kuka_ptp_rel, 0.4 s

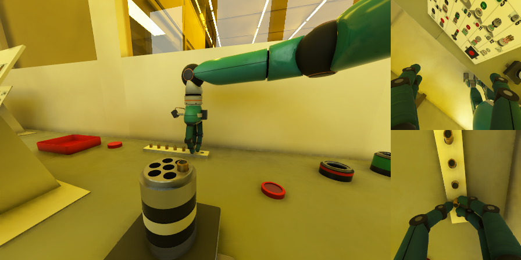R joints 92 51 -71 73 88 -87 86, 587 -207 29, 0 0 -100, 72 -70 0, 5, tips 0 -14 145, 12 11 147, -12 7 147. L joints 115 105 -60 124 -65 100 -41, 361 329 308, 24 0 -97, 0 -100 0, 126, tips 0 75 145, 12 -74 147, -12 -74 147. Torso joints 447. Base. Camera 191 -38 191, 89 -39 -22, -40 -91 0

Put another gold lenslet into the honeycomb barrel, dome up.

R: GRIP(0.4)
R: SET_index({index_x 0.0, index_y -1.1, index_z -0.1})
